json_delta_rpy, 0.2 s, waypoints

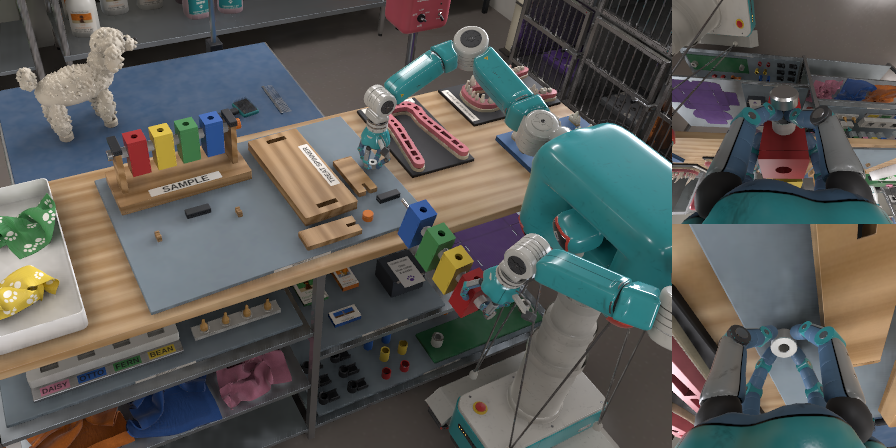R 339 -586 27, 0 0 -100, 52 -86 0, 24, tips 0 -19 123, 18 0 123, 0 19 123, -19 0 123. L 425 52 133, 3 -29 -96, 65 73 -21, 36, tips 0 9 121, 10 0 122, 0 -40 123, -39 0 122. Base. Camera 1200 731 1256, -36 -63 -69, -89 45 6

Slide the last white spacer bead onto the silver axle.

{"right": {"position": {"x": -0.2, "y": -0.2, "z": 0.7}, "grip": 0.05, "thumb": {"thumb_x": 0.0, "thumb_y": 17.0, "thumb_z": -9.5}, "index": {"index_x": -23.5, "index_y": 0.0, "index_z": -14.5}, "middle": {"middle_x": 0.0, "middle_y": -24.5, "middle_z": -14.8}, "ring": {"ring_x": 24.5, "ring_y": 0.0, "ring_z": -14.5}}, "left": {"position": {"x": -0.2, "y": -0.1, "z": 2.1}, "rotation": {"roll": -1.4, "pitch": -0.1, "yaw": 0.0}, "grip": 0.17, "thumb": {"thumb_x": 2.0, "thumb_y": -21.9, "thumb_z": -15.0}, "index": {"index_x": -37.0, "index_y": 8.0, "index_z": -35.5}, "middle": {"middle_x": 9.0, "middle_y": 42.1, "middle_z": -21.6}, "ring": {"ring_x": 43.0, "ring_y": 4.0, "ring_z": -23.0}}}
